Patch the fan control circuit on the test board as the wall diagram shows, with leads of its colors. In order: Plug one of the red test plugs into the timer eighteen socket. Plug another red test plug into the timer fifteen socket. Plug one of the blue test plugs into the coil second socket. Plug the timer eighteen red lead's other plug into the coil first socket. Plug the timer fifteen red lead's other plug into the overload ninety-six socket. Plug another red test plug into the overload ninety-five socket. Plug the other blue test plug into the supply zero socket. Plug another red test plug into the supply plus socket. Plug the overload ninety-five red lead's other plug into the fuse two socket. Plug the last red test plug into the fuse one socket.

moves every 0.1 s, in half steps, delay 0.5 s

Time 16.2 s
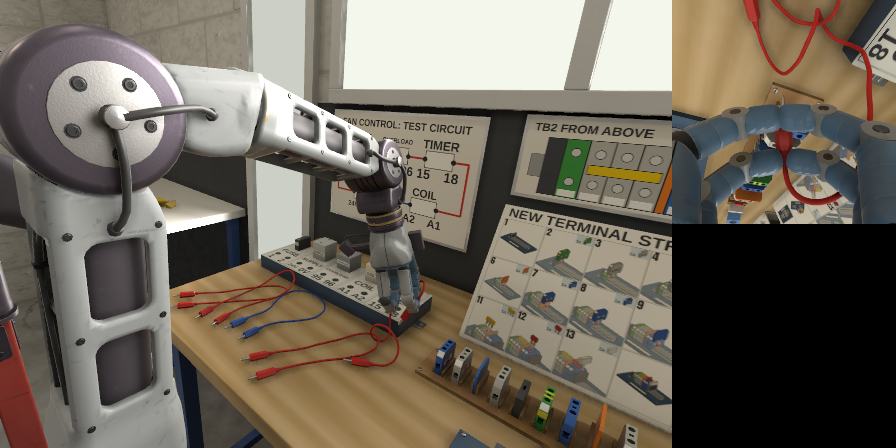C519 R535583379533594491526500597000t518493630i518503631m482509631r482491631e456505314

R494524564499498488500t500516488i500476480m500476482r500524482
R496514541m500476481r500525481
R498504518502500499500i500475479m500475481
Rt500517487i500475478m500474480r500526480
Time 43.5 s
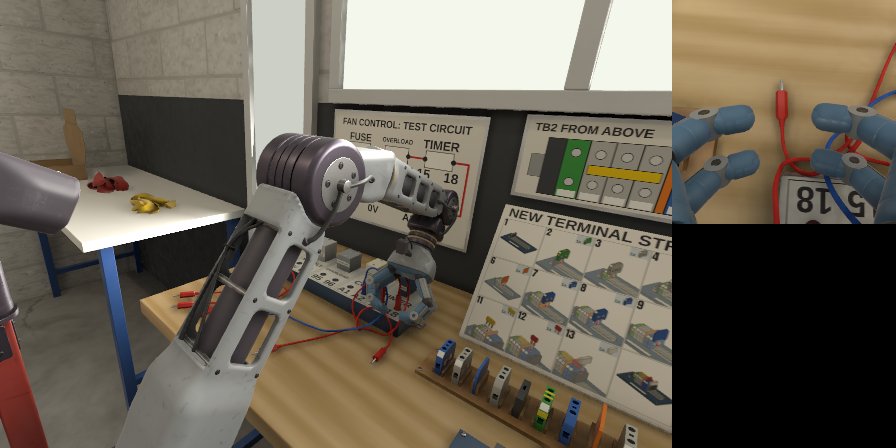C519 R532596390462577448419500559037t518473631i518526631m482527630r482474630e494523356

hold
hold
hold
R496510493502500499500t500505499i500497500m500497500r500503500
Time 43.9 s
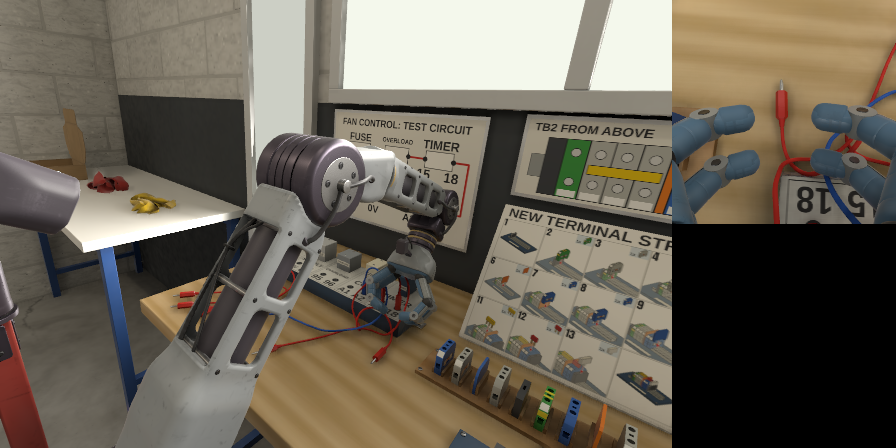C519 R532596390462577448419500559037t518473631i518526631m482527630r482474630e494523356

R490524485t500507499i500495500m500495500r500505500
R485536474503500498500i500495500
R482546469503502498500i500495500m500495500r500505500
R483546471503502498500i500495500m500495500r500505500
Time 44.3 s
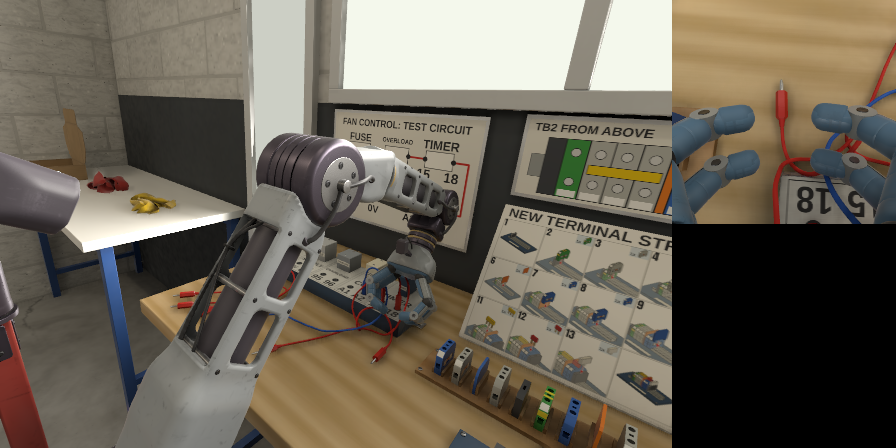C519 R532596390462577448419500559037t518473631i518526631m482527630r482474630e494523356

R484542477t500501500i500495500m500495500r500505500
R490530485502500499500t500502500i500495500m500495500r500505500
R494520492t500503500i500495500m500495500r500505500
R498512497t500503500i500495500m500495500r500503501
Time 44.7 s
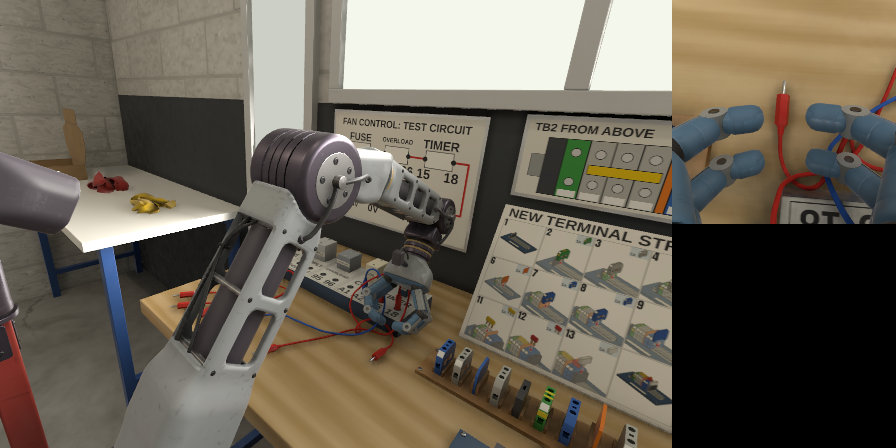C519 R530601387463578449419500559026t518480630i518522631m482523630r482478630e493522354

Rt500503500i500495500m500495500r500502502
Rt500504500i500495500m500495500r500502502
Rt500504500i500495500m500495500r500502502
Rt500504500i500495500m500495500r500503502
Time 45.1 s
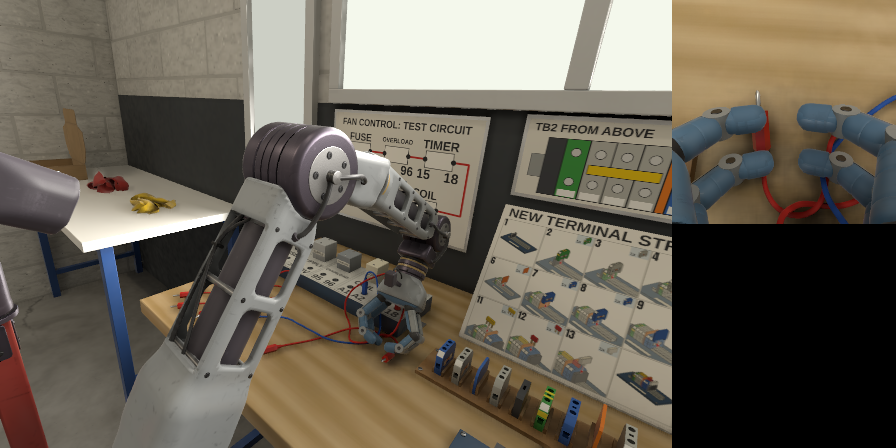C519 R527609383463579451420500560018t518482630i518516631m482517630r482485629e491520351

Rt500504500i500495500m500495500r500503502
Rt500504500i500495500m500495500r500503501
Rt500504500i500495500m500499500r500504501
Rt500504500i500495499r500504500
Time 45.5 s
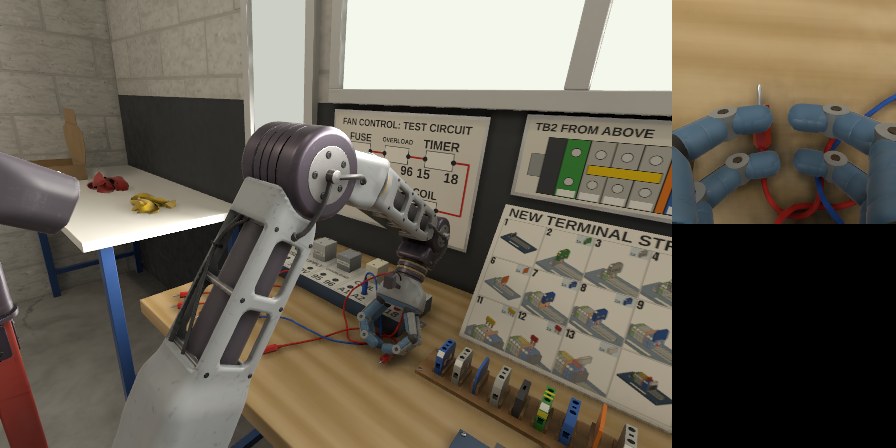C519 R527609382464579451420500559008t518486630i518510631m482514631r482490629e491520351

Rt500505500r500504501
Ri500496499r500504501
Rt500506499r500504501
Rt500506499r500503500
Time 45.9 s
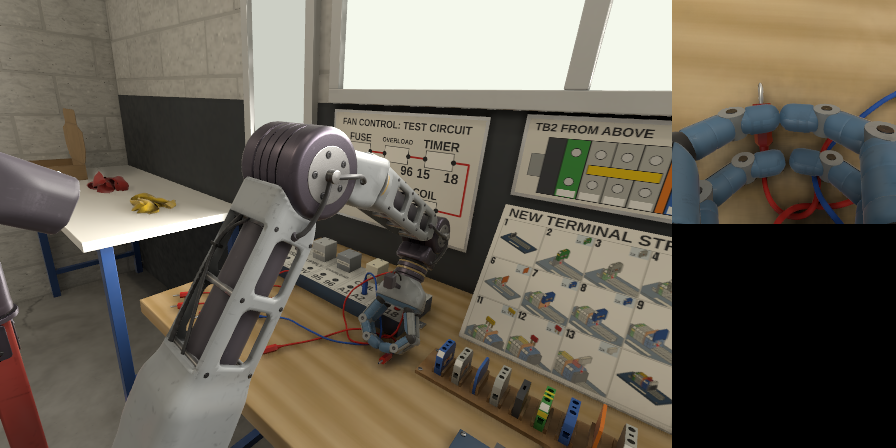C519 R527609382464579451420500559000t518491631i518505631m482511631r482493630e491519351

Rt500507499
Rt500504496i500492495m500495498r500505497
Rt500511490i500481486m500485491r500514490
Rt500518484i500471476m500475483r500523481
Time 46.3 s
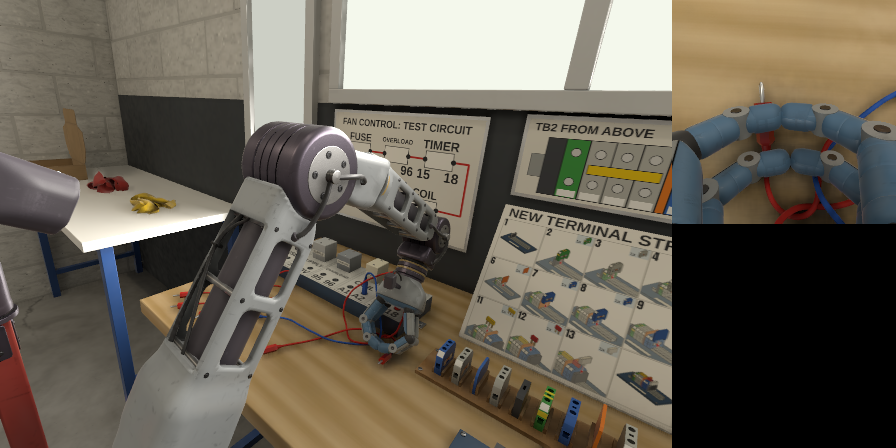C519 R527609382464579451420500560000t518493632i518505632m482512631r482497631e491519351

Rt500522481i500467469m500471477r500526475
Rt500521482
Ri500468470
Rr500527475
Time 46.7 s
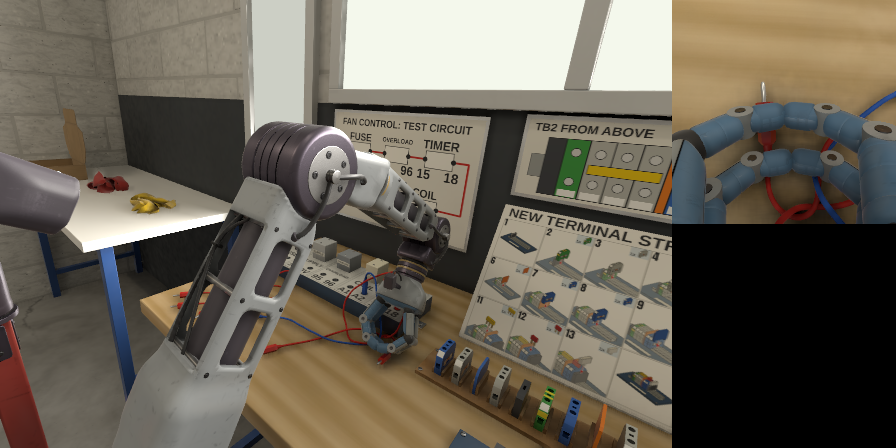C519 R527610382463579451420500560000t518494633i518506633m482511630r482500630e491519351

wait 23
Rt500518484i500471474m500473480r500524478
R500502500t500505492i500487487m500487491r500507491
R501498502t500487499i500511497m500507499r500484500
R504494507t500479500i500522499m500516501r500474501
R511484512i500522502m500519503r500474503
R514474517i500515502m500517502r500484502
R514466522m500508501
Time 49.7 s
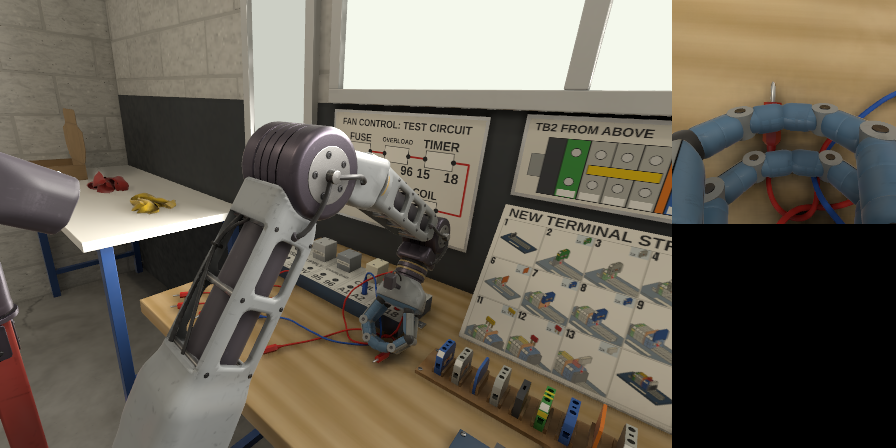C519 R527610382463579451420500560000t518495631i518504632m482510629r482500629e491520351

R517462525m500501500r500499500
R518460524m500497500
R517464522
R512472518
